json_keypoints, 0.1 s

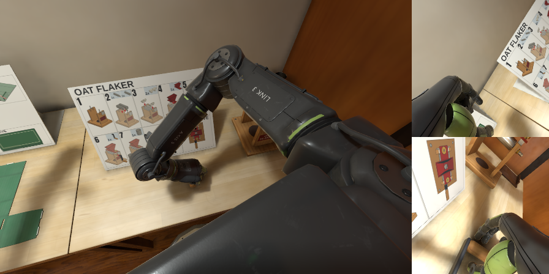R 320 -100 817, 0 0 -100, -20 -98 0, 40, tips 15 20 124, 24 74 125, 6 75 125, -10 41 66, -21 39 60. L 579 282 1130, 1 1 -100, -74 68 0, 25, tips 15 -19 125, 15 -74 125, 7 -43 74, -10 -41 66, -21 -39 60. Base. Head -29 56. Camera 86 -32 1420, 49 -27 -83, -49 -87 0
{"right": {"points": [319.5, -100.7, 936.9, 325.5, -71.1, 817.1, 313.6, -129.6, 816.8], "thumb": [15.1, 19.5, 124.2], "index": [23.5, 73.9, 125.5], "middle": [6.0, 74.6, 125.1], "ring": [-9.8, 40.7, 66.2], "little": [-21.2, 39.1, 59.6]}, "left": {"points": [577.8, 281.5, 1249.7, 562.5, 297.4, 1129.7, 595.4, 267.2, 1129.8], "thumb": [14.6, -18.9, 124.8], "index": [15.2, -74.0, 125.2], "middle": [6.6, -43.1, 74.1], "ring": [-9.6, -40.6, 65.6], "little": [-21.0, -38.9, 59.7]}, "base": [0.0, 0.0, 0.000], "head": [-0.507, 0.979]}

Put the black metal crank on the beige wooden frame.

{"right": {"points": [319.8, -100.9, 937.3, 325.3, -73.7, 817.4, 314.5, -127.0, 817.1], "thumb": [15.1, 24.6, 124.2], "index": [23.5, 68.9, 125.5], "middle": [6.0, 69.6, 125.1], "ring": [-9.8, 40.6, 65.4], "little": [-20.6, 38.7, 59.3]}, "left": {"points": [578.0, 281.1, 1249.8, 562.8, 296.9, 1129.7, 595.4, 267.1, 1129.8], "thumb": [14.7, -19.0, 124.8], "index": [15.1, -73.7, 125.4], "middle": [6.2, -43.6, 74.0], "ring": [-9.7, -40.8, 65.4], "little": [-21.1, -39.4, 59.3]}, "base": [-0.2, 0.1, 0.001]}
